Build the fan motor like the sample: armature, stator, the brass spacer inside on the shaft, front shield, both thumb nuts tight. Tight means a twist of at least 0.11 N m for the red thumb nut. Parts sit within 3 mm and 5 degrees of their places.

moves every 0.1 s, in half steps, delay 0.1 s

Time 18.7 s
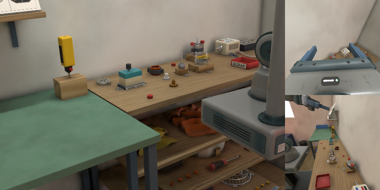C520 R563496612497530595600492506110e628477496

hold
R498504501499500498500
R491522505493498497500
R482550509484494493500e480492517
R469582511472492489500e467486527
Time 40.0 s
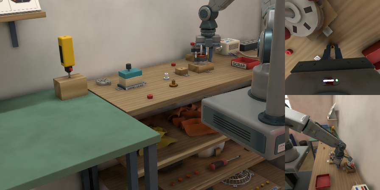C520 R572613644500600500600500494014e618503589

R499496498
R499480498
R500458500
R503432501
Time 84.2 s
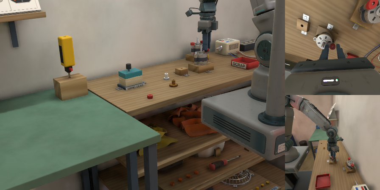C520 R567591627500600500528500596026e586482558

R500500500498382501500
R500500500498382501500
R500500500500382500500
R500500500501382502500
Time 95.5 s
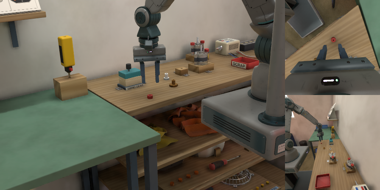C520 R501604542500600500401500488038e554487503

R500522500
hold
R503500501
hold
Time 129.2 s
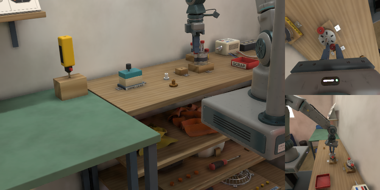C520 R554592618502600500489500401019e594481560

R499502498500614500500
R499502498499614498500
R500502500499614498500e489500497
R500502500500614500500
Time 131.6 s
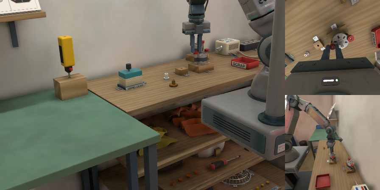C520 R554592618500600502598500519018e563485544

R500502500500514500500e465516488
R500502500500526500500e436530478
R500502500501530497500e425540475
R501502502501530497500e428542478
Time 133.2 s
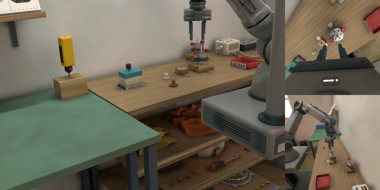C520 R556574614500600502600500496060e546492528

R542452422e468522419
R540462423e459534427
R531474439e462538448
R522482459e470532469
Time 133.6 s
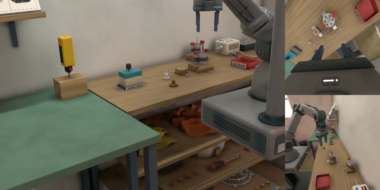C520 R564565599500600503600500497060e538498513

R513492478e483520487
Re493506497
hold
hold
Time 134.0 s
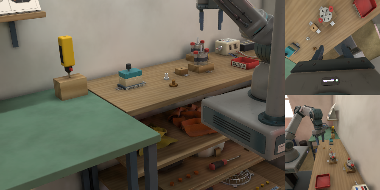C520 R565564596500600502600500497060e536500512

hold
hold
hold
hold
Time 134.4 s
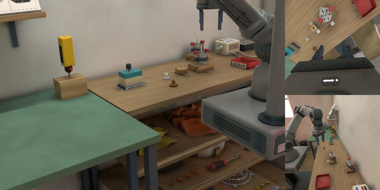C520 R565564596500600502600500497060e536500512

hold
hold
hold
hold
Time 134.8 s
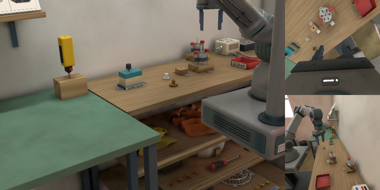C520 R565564596500600502600500497060e536500512

done
